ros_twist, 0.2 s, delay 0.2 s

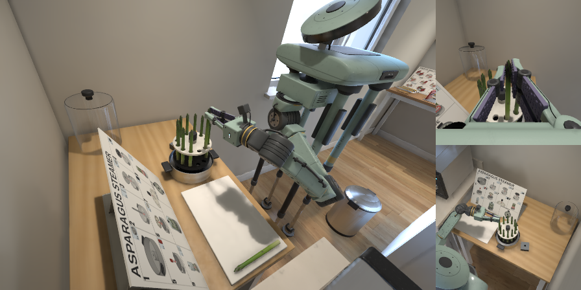R 638 46 1120, 27 -96 -5, -96 -27 2, 10. Base. Camera 925 543 1423, -45 -67 -59, -87 47 12

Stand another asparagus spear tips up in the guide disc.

twist: {linear: {x: 0.000, y: -0.006, z: -0.120}, angular: {x: -0.02, y: 0.02, z: 0.00}}
gripper: {position: 0.007}
cmd_vel: {linear: {x: 0.000, y: 0.000}, angular: {z: 0.00}}
